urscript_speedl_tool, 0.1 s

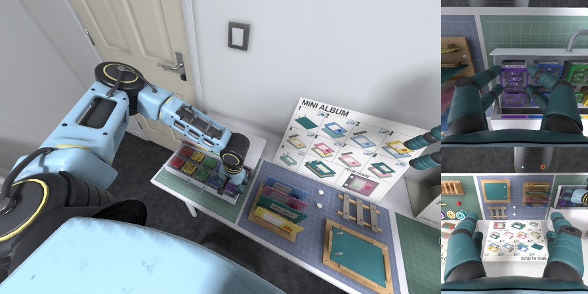R 334 171 95, 0 100 0, -89 0 45, 112, tips 19 -66 131, 19 66 131, -19 66 131, -19 -66 131. L 38 547 245, 0 100 0, -89 0 46, 39, tips 19 27 130, 19 -28 131, -19 -27 131, -19 27 131. Base. Head 27 52. Camera 1403, 0 79 61, 100 0 0

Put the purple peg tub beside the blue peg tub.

speedl(in_tool([0.000, 0.000, 0.000, 0.00, 0.00, 0.00]), a=5) # right
rq_move(0) # right
set_thumb([0.000, 0.000, 0.000]) # right
set_index([0.000, 0.000, 0.000]) # right
set_middle([0.000, 0.000, 0.000]) # right
set_ring([0.000, 0.000, 0.000]) # right
speedl(in_tool([-0.002, 0.001, 0.047, 0.00, 0.00, 0.00]), a=5) # left
rq_move(200) # left
set_thumb([0.000, 0.000, 0.000]) # left
set_index([0.000, 0.000, 0.000]) # left
set_middle([0.000, 0.000, 0.000]) # left
set_ring([0.000, 0.000, 0.000]) # left
set_base([0.000, 0.000, 0.00])
set_head([0.00, 0.00])
